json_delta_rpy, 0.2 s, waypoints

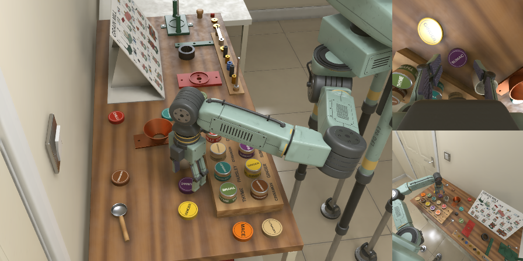R 711 77 903, 0 0 -100, 42 -91 1, 70. Base. Camera 999 794 1817, -29 -66 -70, -92 39 1

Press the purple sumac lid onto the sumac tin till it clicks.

{"arm": {"position": {"x": 0.0, "y": 0.0, "z": -16.0}, "rotation": {"roll": 0.0, "pitch": 0.2, "yaw": 0.0}}}
